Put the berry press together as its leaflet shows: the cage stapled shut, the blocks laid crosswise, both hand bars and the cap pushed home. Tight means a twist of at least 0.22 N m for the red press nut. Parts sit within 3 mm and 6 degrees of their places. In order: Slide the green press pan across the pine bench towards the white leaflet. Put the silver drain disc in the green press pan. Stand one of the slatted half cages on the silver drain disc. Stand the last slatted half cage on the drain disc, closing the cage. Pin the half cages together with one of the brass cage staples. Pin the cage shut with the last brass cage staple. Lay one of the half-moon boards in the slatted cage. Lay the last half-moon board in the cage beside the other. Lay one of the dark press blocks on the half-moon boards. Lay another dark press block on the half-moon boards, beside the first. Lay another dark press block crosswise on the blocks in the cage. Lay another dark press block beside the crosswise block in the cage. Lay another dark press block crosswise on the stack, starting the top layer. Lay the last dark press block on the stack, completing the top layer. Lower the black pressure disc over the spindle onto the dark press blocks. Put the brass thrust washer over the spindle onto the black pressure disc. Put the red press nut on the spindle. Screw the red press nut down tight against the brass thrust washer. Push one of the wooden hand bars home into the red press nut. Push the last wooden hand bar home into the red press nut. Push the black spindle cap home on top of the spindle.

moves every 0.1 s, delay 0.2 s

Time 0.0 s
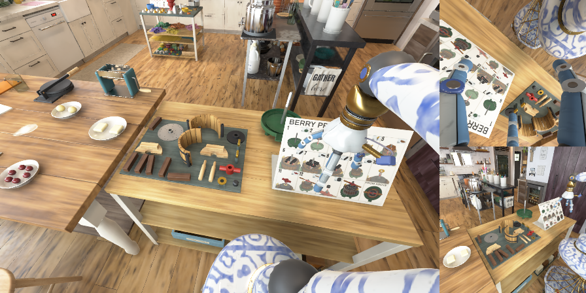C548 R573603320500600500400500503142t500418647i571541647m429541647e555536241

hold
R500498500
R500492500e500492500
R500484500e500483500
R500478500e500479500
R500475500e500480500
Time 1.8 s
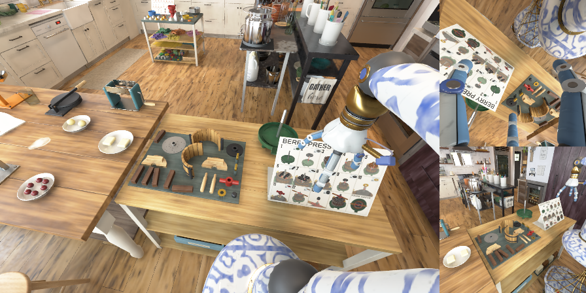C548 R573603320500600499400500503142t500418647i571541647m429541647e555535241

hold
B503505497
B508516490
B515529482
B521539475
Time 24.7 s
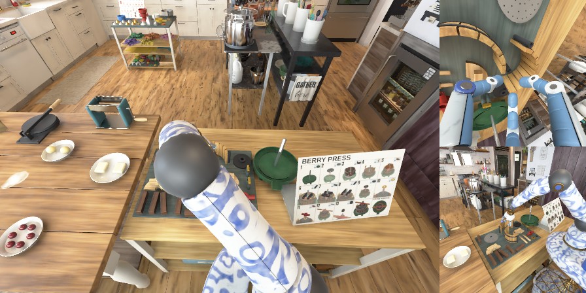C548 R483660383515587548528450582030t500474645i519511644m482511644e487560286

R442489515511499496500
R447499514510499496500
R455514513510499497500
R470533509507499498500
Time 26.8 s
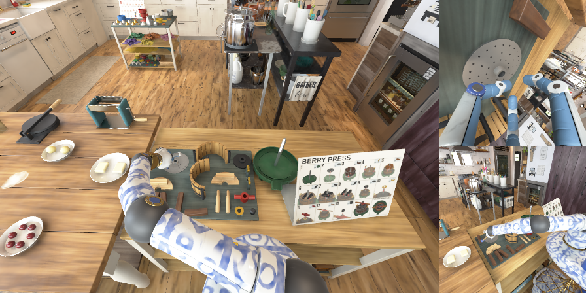C548 R444684394522570568521428567026t500495639i525515646m475514646e462605285

Rt500515484
Rt500511482
Rt500506489
Rt500502493
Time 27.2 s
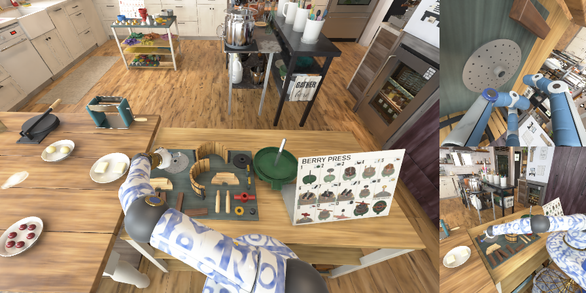C548 R444684394522570568521428567037t500522615i525515646m475514646e462605285

Rt500500496
Rt500499496
R500501500t500499496
R500505499t500500498
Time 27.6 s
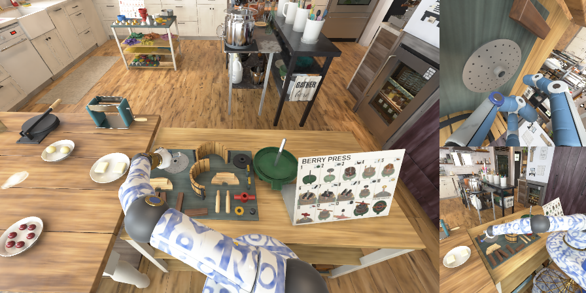C548 R444684394522570568521428567041t500528602i525515646m475514646e462605285

R501512498
R502519498
R502524497
R501521498t500500501
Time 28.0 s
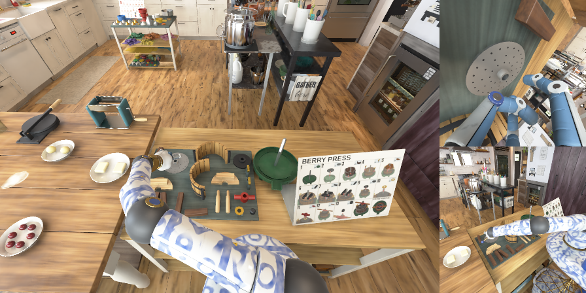C548 R444687394522570568521428566040t500528599i525515646m475514646e462606285

R501514499t500500502
R501507500
Rt500500502
hold
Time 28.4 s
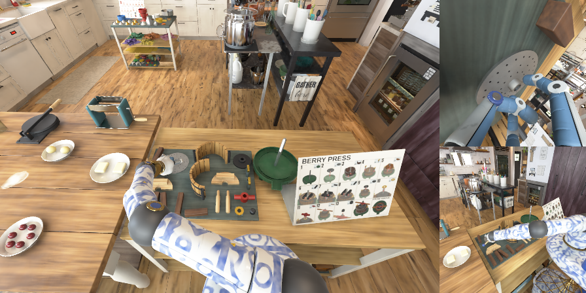C548 R445695393522570568521428566041t500528600i525515646m475514646e462612286

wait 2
Ri492495500m509495500
Ri492495502m508495502
Ri492495501m508495501
Ri492495501m509495500
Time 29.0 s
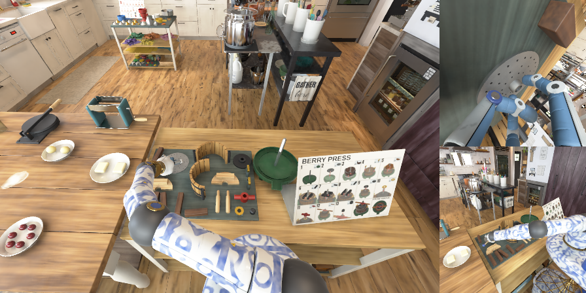C548 R444696393522570568521428566035t500528602i521513647m479512647e462613286

Ri492496501m509495500
Ri491496500m509496500
Ri488496498m511496499
Rm513495497
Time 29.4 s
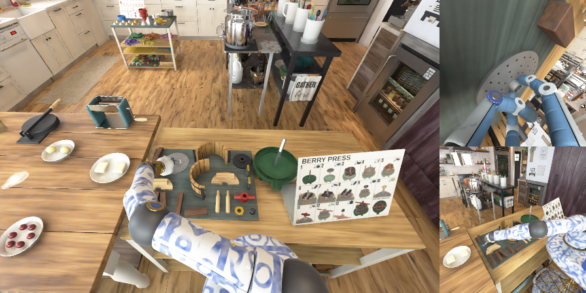C548 R444695393522570568521428566029t500528602i519509651m483509650e462612286

hold
hold
R500492500
R500481500
R501465501
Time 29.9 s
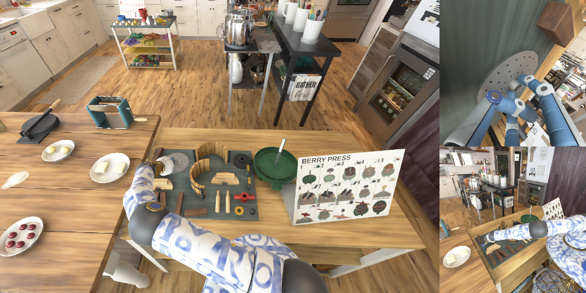C548 R444695393522570569521428566028t500528602i518509652m483508652e461612286

R502453500
R507449500500501500500
R515451499500503500500
R531462498499505500500
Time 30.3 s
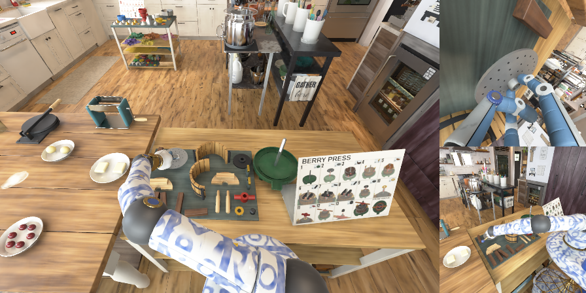C548 R445681393521570568521428567027t500528602i519507652m484505651e462602284

R545474498499507500500
R551480498499509500500
R552482497499509500500
R552483497499508500500
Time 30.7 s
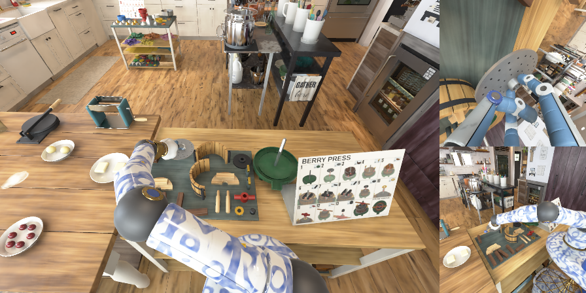C548 R457665392525571566526429566027t500528602i519507652m484505651e466586281

R552483497499509500500
R552484497499509500500
R552484497499509500500
R552483497499509500500
